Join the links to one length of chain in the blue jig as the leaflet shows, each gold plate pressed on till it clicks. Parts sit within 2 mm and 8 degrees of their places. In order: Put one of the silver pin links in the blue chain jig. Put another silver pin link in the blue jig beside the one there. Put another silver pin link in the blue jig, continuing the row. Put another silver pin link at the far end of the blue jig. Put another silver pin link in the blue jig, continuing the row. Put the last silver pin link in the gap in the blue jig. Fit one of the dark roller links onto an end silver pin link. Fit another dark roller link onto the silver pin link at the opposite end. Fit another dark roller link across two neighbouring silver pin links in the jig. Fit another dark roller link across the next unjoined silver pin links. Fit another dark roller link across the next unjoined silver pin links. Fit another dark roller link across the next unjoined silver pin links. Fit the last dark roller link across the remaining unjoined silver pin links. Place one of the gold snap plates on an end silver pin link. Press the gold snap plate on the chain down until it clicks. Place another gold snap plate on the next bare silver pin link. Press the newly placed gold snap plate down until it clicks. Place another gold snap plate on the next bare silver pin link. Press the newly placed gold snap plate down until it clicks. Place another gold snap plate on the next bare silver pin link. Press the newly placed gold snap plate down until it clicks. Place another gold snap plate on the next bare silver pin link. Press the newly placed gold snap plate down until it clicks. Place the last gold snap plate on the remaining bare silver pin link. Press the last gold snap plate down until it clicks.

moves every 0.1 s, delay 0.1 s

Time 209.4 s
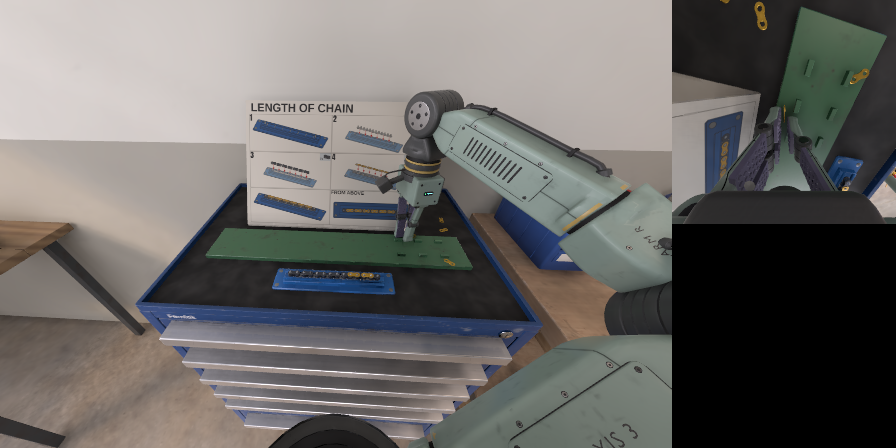C537 R543577350501600497518497402007e581542274 E499537

hold
hold
R500501500500500500493
hold
hold
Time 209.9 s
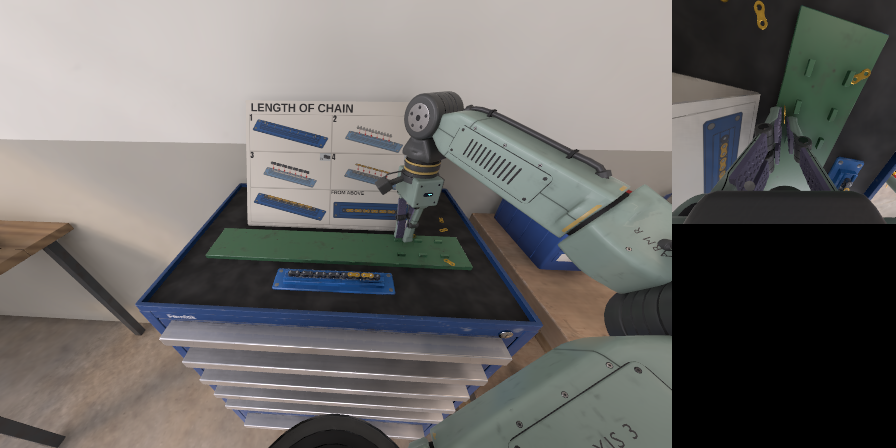C537 R543578350501600497518497402005e581542274 E499537

hold
hold
hold
R500497500
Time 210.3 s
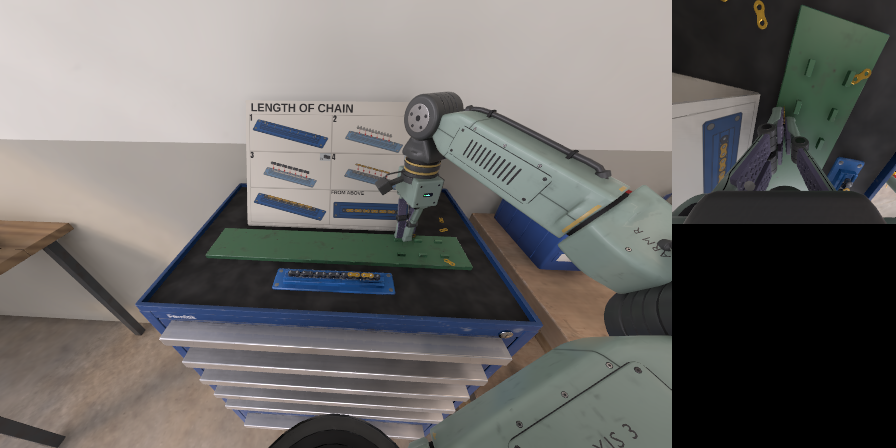C537 R543578350501600497518497402001e581542274 E499537

R498493500
R488488498501500500500
R478487497e493488504
R471493497501500500500e493489504
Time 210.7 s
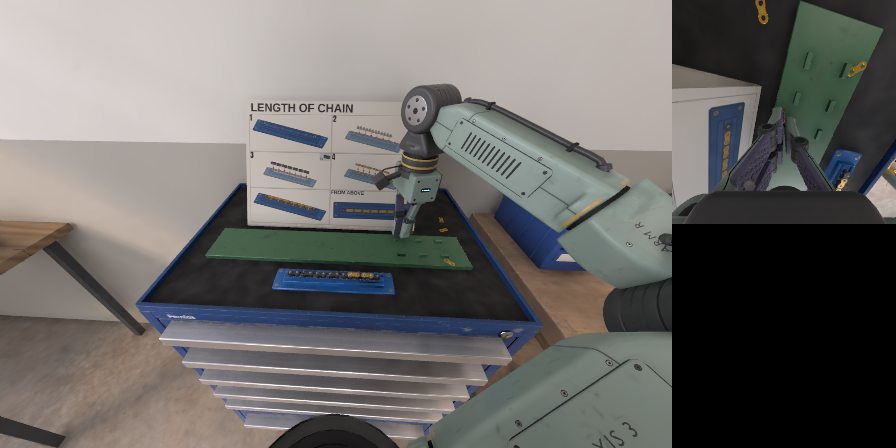C537 R540574349501600498518498402001e581541274 E499537

R470502497501500501500e495494505
R477507497501500501500
R487508498
R494506499
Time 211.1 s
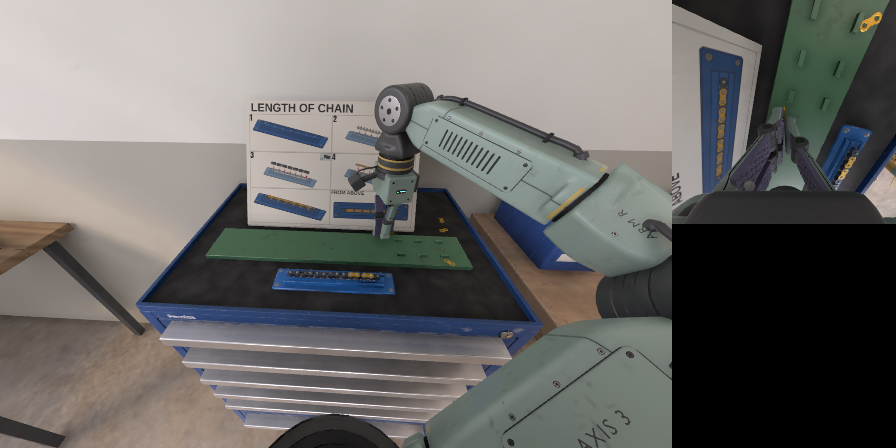C537 R529575348501600500518499402001e578538276 E499537

R499503500
R501503500
R501505500
R500504500
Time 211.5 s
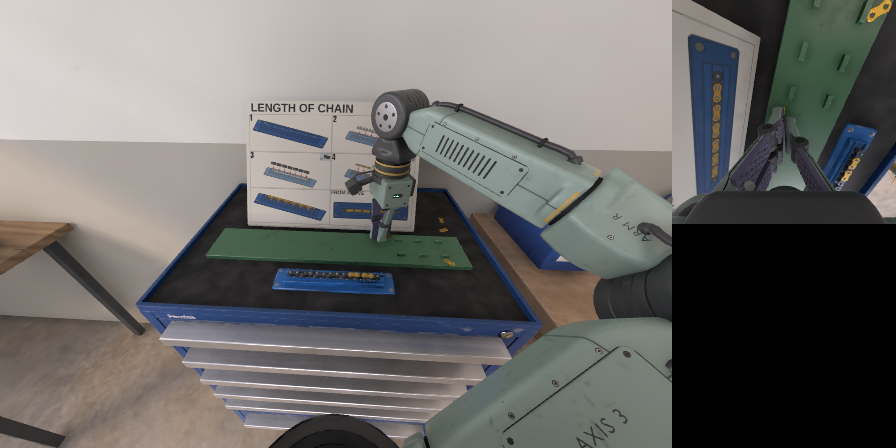C537 R528577348500600500518500402001e579538276 E499537

R500502500
R500501500
hold
hold
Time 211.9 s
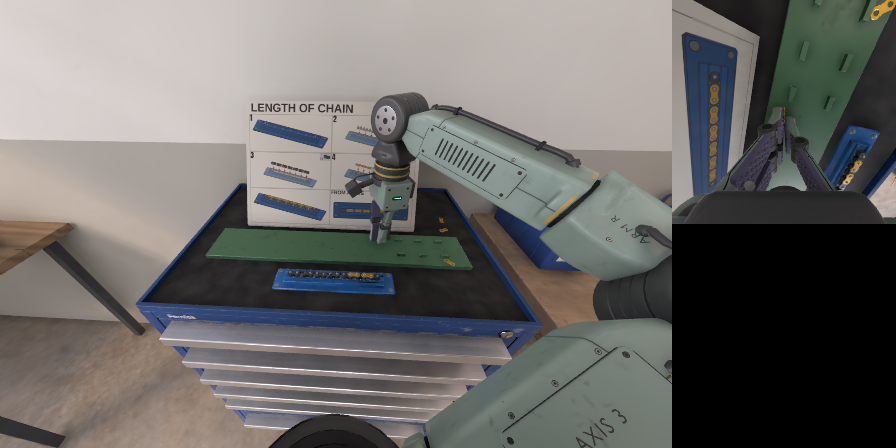C537 R528578348500600500518500402001e579539276 E499537

hold
R500500500500500500510
hold
R501500500
R504500501
